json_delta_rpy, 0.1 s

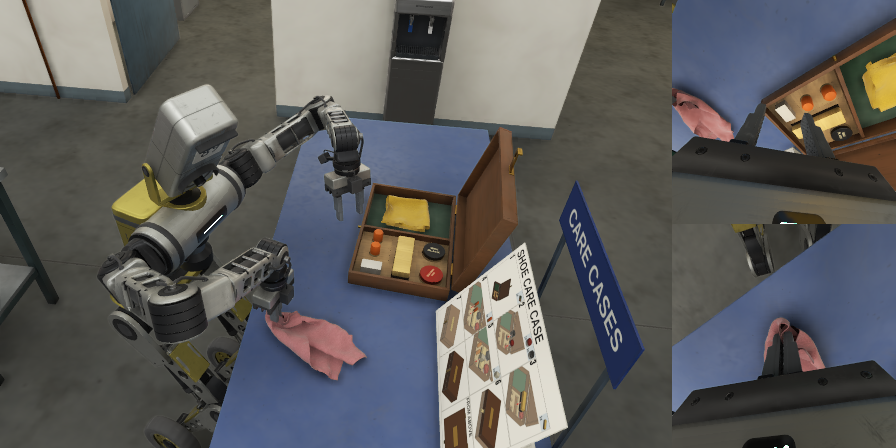R 308 -56 42, 0 0 -100, 0 100 0, 2. L 364 245 163, 16 -11 -98, 57 82 0, 50. Base. Camera 744 -717 1037, -30 69 -66, 91 42 3

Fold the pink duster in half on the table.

{"right": {"position": {"x": -4.0, "y": -0.4, "z": -3.5}, "rotation": {"roll": -0.5, "pitch": 0.1, "yaw": 0.0}, "grip": 0.27}}
